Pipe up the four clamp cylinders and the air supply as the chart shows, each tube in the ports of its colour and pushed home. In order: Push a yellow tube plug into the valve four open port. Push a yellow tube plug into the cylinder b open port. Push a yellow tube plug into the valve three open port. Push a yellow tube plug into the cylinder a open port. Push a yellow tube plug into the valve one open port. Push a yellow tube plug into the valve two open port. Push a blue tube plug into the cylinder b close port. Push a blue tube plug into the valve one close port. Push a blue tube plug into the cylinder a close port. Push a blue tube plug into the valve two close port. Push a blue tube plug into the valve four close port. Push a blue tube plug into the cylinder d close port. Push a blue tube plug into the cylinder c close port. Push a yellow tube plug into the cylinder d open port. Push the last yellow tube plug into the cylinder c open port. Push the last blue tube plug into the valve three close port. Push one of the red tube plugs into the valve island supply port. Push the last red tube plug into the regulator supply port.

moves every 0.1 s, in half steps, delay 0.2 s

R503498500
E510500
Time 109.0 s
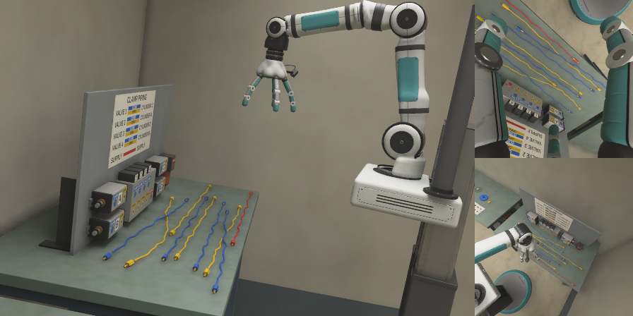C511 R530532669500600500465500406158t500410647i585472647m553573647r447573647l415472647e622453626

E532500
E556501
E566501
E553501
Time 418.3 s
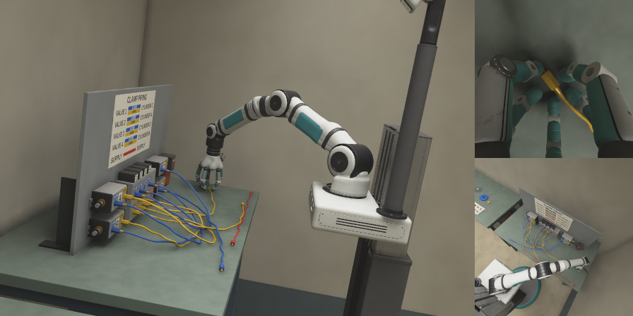C511 R489639778499600505516505401040t500465647i524492646m515520646r486520646l477493647e550531706

Rt500502500
hold
Rt500500501
R501500498t500499501
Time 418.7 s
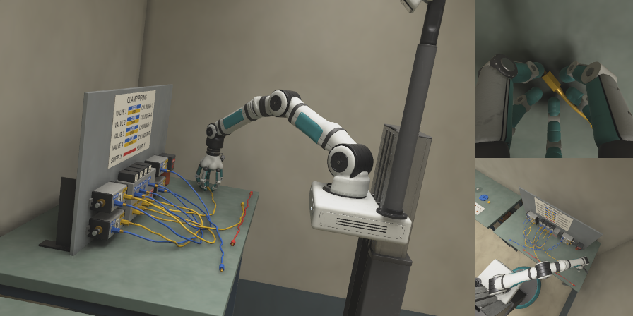C511 R489639778499600505516505401039t500467646i524492646m515520646r486520646l477493647e550531706

R501502498t500498501
Rt500497501
hold
Rt500497500
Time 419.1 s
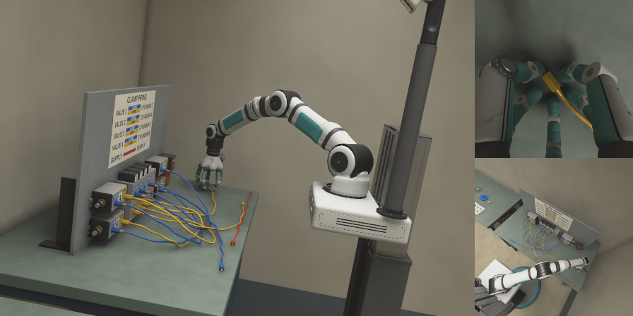C511 R489639778499600505516505402041t500464647i524492646m515520646r486520646l477493647e550532706

hold
Ri496501500m498497500r502497500l504501500
Rt500501499
Rt500503499i496501500m498497500r502497500l504501500
Rt500504499i496501500m498497500r502497500l504501500
Rt500504500i497501500m498497500r503497500
Rt500504500m498497500r503497500
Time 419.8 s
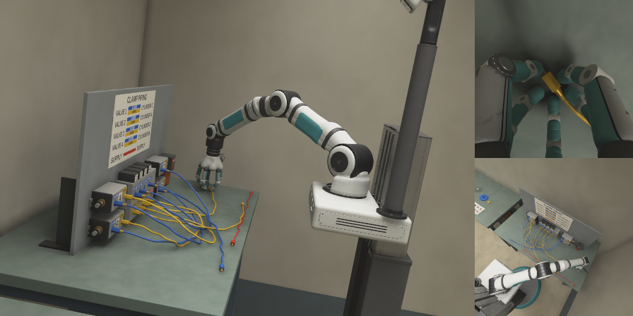C511 R489640778499600505516505401035t500466646i519493647m513517646r488517646l481494647e550532706

Rt500502501m498497500r502497500
Rt500499501m497497500r502496500
Rt500496501m497497500r501497500
Rt500494501m497497500
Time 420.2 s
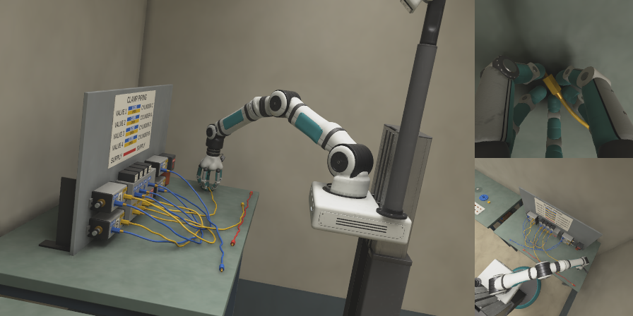C511 R489640778499600505516505401029t500469646i517494647m511515647r490514646l483494647e550532706

R502498499t500493500m497497500r503498500
Rt500495499m497497500r504498500
Rt500499499m497496499r505498499
Rt500502500m499498499r502499499l501500500
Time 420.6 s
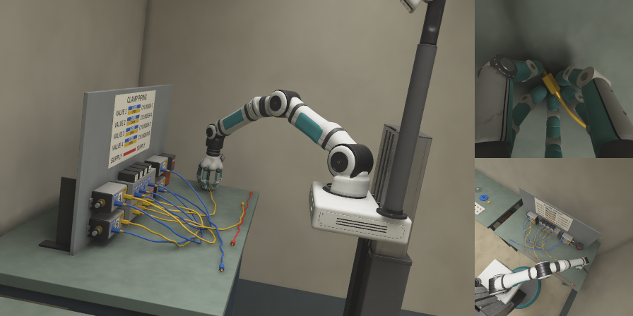C511 R489640778499600505516505401030t500462647i517494647m509512648r491511647l483494647e550532706

R503496497515500502500t500505500i496501500l504501500
R504494493537500506500t500505500i496502500l505502500
R503490489546500508500t500505500i495502500l505502500
R503490489541500507500t500505500i495502500l505502500
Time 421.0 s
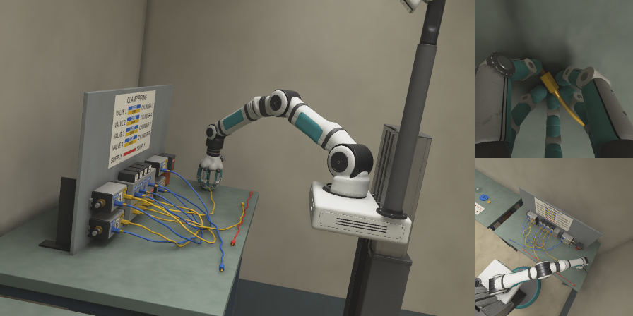C511 R489639779497598517516518403026t500465646i515495647m509510647r491510647l485495647e551525702

R502492491537500506500t500505500i499500499l501500499
R502494493535500505500t500505500i500500499
R502494491530500504500t500505500
R502492493528500505500t500503499i492502497m495495497r504495497l508502497
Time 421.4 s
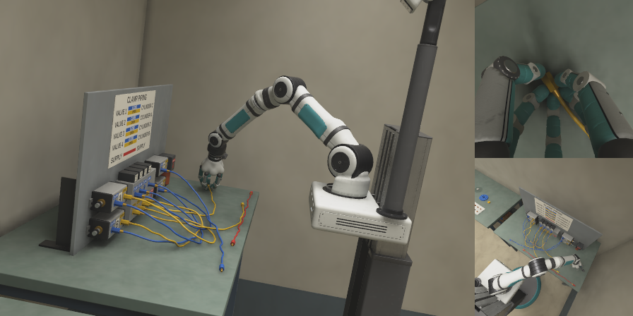C511 R490638778493591542515542411023t500470647i515496648m509511647r491511647l486496648e551516695

R502492493528500505500t500507497i486504493m491490493r508490493l515504493
R501492496522500504500t500510494i480506488m488485488r511485488l520506488
R499494498513500503500l519507488
R502496499t500505497i481506488m492490492r508489491l520506487
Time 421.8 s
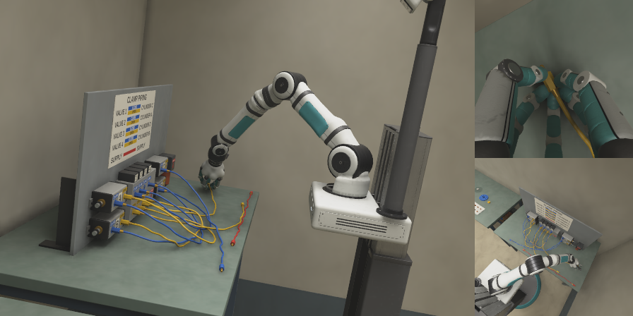C511 R490636777490579560513561422010t500478644i512496646m505506644r495506644l489496647e550514692

Rt500503499r509490492
Ri480506487
R502498499m491490491
Ri481506487
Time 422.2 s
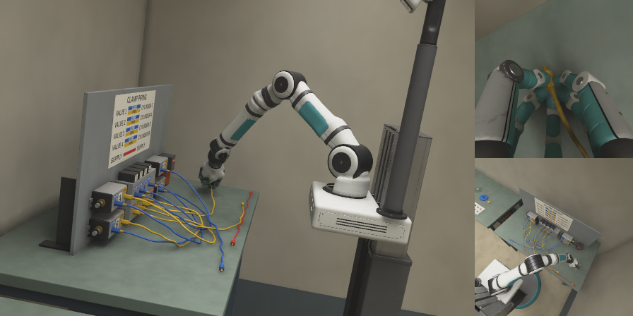C511 R490636777490578562513563423008t500479643i512496646m506505644r495505644l489496647e550514691

Rl520507487
R502498499
Rt500502499l520507486
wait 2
R503490497511500503500t500506498i476508483m488487488r511487488l524508482
R503482495524500504500t500516491i465512469m481477474r518477475l536512468
R500476494522500504500t500522486i459514458m477472464r522472464l541514456
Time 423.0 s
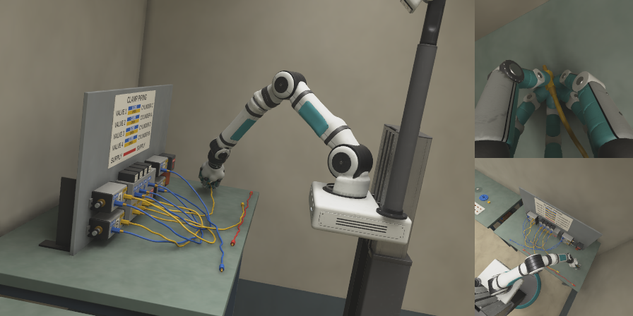C511 R490635777489574566512567427008t500479643i512496646m506505644r495505644l489496646e550514691

R499474496516500504500i459514457m477472464l542514456
R501476498t500520487
R502480499t500523484i459513459m477471464r523471464l541513458
R502488499
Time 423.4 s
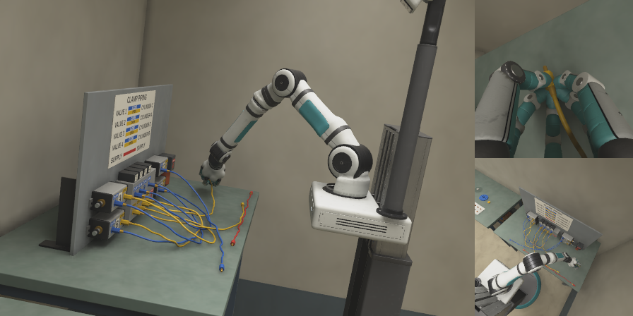C511 R490631776487567573511574434006t500481642i511497646m506504643r495504643l489497646e550512688

hold
hold
R504472493498496501500
R504448482496490501500
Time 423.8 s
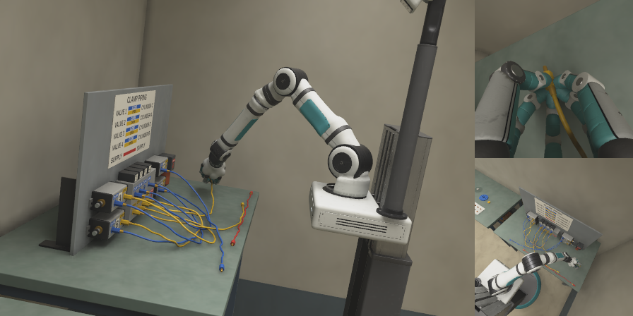C511 R490629777487567573511574434006t500481642i511497646m506504643r495504643l489497646e550511688

R502438460489476499500
R500442440481462497500
R498452440481462499500
R496472454488468501500
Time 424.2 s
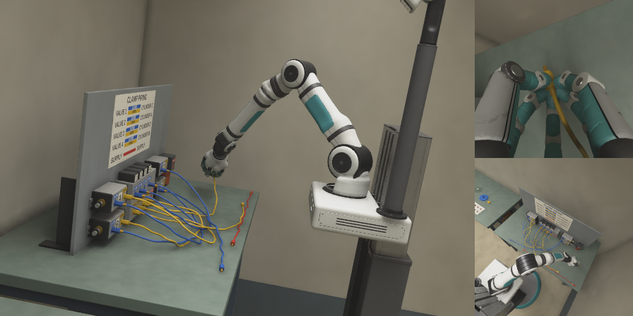C511 R489617767474574562525567431005t500481642i511496646m506504643r495504643l489497646e559500682

R494486462490472501500
R496492464490474501500
R496490464490472503500
R492492448494462508500
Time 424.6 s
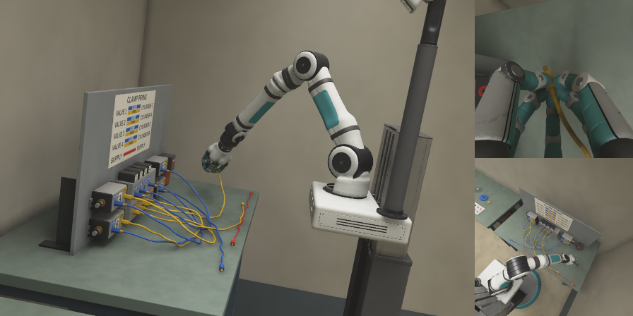C511 R487614758462578550539563433005t500481642i511496646m506504643r495504643l489497646e565494679

R485494429495448514500
R485504429498448515500
R482508443502458516500
R481512451504464515500
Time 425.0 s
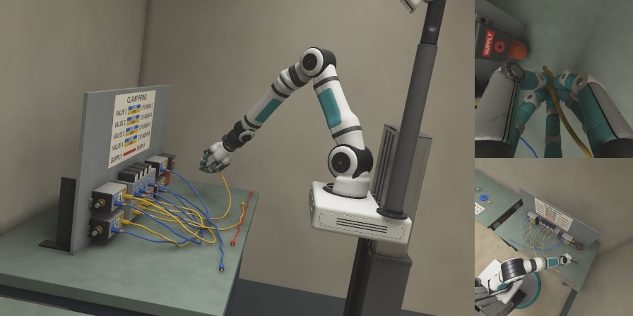C511 R483613744441574532554566448005t500481642i511496646m506504643r495504643l489497646e570491677

R478518450509464516500
R471528446514462521500
R460536445519462526500
R448552452526464526500
